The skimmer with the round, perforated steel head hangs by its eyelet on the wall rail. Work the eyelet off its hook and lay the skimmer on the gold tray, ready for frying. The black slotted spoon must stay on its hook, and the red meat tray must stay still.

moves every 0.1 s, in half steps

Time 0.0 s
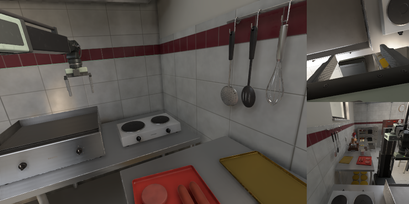C516 R385541469500600500593500537110e388473444

R500500500500500500496
R510500503501502498500
R524500507504508498492
R549500512507514495500
R576498516512520491496
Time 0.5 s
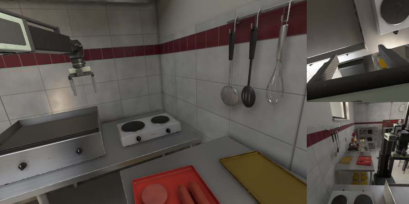C516 R393540470503600503595496530098e391473444

R596496521514526487500
R605494521516530488496
R609492519517530487500
R611490516517528487496
R610488513517528487500
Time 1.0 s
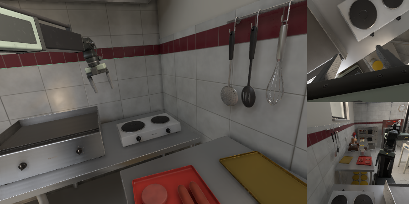C516 R421539475516598515599483503090e407473440

R612486509519528488496
R613484505519528488500
R612482502519526488496
R611480499520526486500
R612478498520526486496
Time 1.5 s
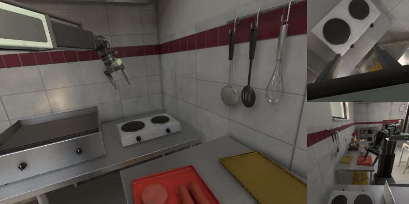C516 R450535476532592525593474475078e424473435

R610478494519526488500
R611476492519524488496
R609474487520524486500
R607472483520524486496
R606470480520522486500
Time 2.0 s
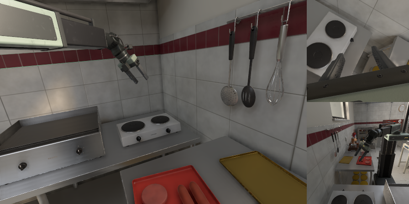C516 R479529472548582531582471451070e440473428

R607470479520522486496
R606468476521522487500
R604466472521520487500
R603464469521520487500
R601464466520520486500
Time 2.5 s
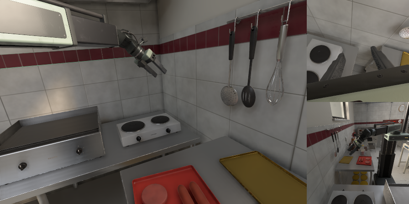C516 R507521464562570534568474431066e455473419

R600462463520518486500
R597462459521518487497
R597460456521516487497
R593458454521516487500
R592456452521516487497
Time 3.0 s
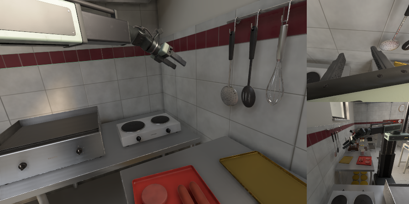C516 R533511453575556536553482417065e470473408

R590456448520514486500
R589456445520512486500
R586454443521512487500
R582454441522512485500
R580454438520510486500
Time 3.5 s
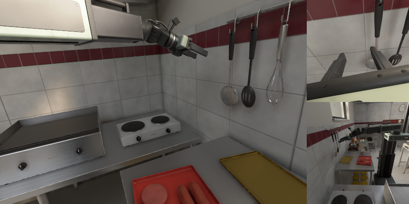C516 R556500438585539536542492410063e483473395

R572456440519510488500
R560462447518508489500
R545470459512504491500
R530478471508502493500
R517486482505502496500
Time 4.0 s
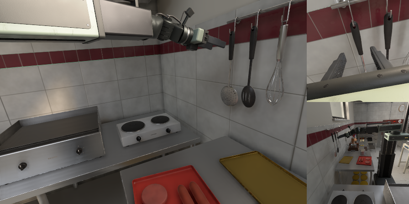C516 R568493426589528536538500407063e492473383

hold
hold
R500498500
hold
R506506501499500502500
R515516506499500506500
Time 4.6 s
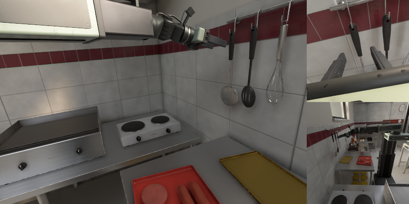C516 R569492426589528536537500407063e493473383

R529526514496502511500
R540534519494500515493
R546536520494500515500
R547532518495500513500
R540524519496500511500
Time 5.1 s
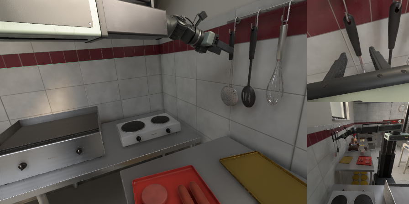C516 R579500430585540534537500407056e505473389

R535516516496500507493
R526508511498500503500
R519504507499500502495
R511502504
hold
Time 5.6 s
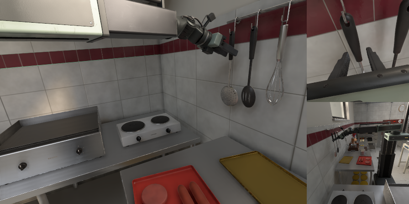C516 R586503433584543533537500407044e513473392

hold
R498498499500500500493
hold
R499500502500500500493
hold
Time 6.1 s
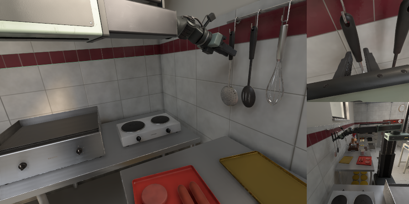C516 R586503433584543533537500407030e513473392

R500500500500500500493
hold
R500500500500500500493
hold
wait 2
R498498499501500498493
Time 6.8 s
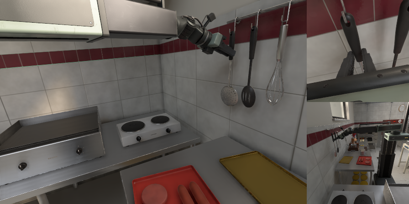C516 R586503433584543533537500407021e513473393

R494496499501500498504
R489496496
R483496493501500498500
R480494491
R476492489502500497500
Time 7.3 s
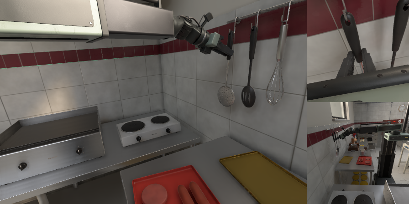C516 R583502432584542533537500407021e509473391

R472490488
R470490487500500496500
R472488488501500494500
R472486488503500495500
R474482489504500493500
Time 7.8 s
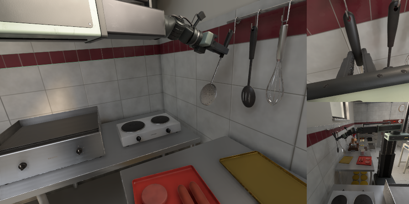C516 R576499429586539534537500407021e502473387

R475480490503500490500
R477476491503500490500
R477474491504500489500
R480472491504500489500
R483470493504500489500
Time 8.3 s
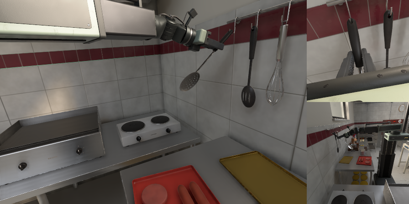C516 R570494426589530535537500407021e494473384

R487470495504500489500
R488470497506498490500
R489474498506498490500
R492476498503500490500
R490478497502500492500
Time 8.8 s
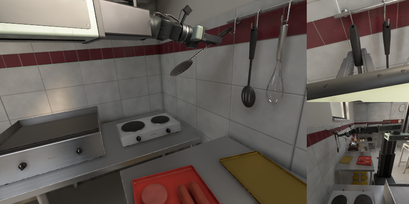C516 R568488426591521536537500407021e491473382

R489484496503500495500
R488490493502500497500
R486492492
R490496497501500498500
R497498498
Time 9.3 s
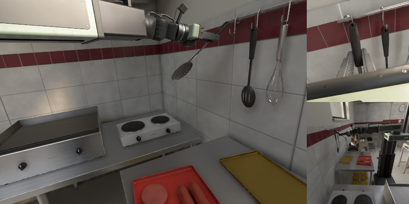C516 R564485424591517537537500407021e487473380

hold
hold
R499506497499498502500
R496510495497492505500
R494518490496486507500
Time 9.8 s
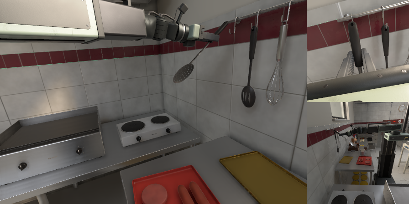C516 R564486424590518539539500408021e488473379

R495524485494482510500
R492532482493476512500
R491536479492472514500
R491538476491470516500
R492538477489470515500
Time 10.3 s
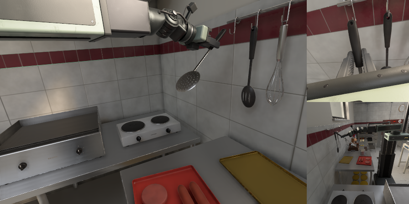C516 R562494419578530555558500419021e492473364

R491538479488468514500
R491538479488468514500
R491538479488468514500
R491536479487468511500
R493536480485468510500
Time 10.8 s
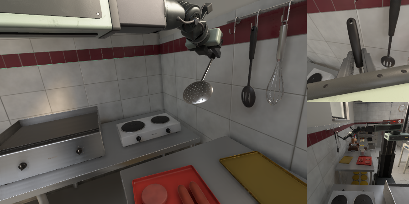C516 R560503413555544571579500438021e503473351

R493536480485468510500
R496536479485468510500
R496534479483470509500
R496534479484470507500
R496534479483470506500
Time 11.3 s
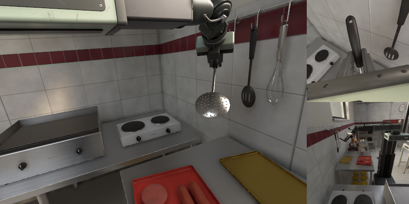C516 R558512408530557577593500463021e516473344

R499532478483470506500
R500532479484470504500
R500530479482470503500
R500530479482470503500
R502530480483468502500
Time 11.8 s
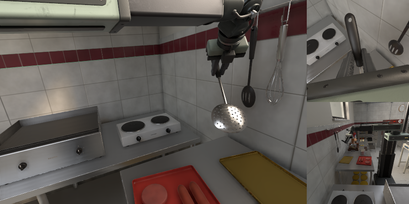C516 R558519402507568573600500490021e531473342

R505528480481468501500
R505526480482470499500
R504526481482470499500
R503524483482470499500
R506524482483470497500
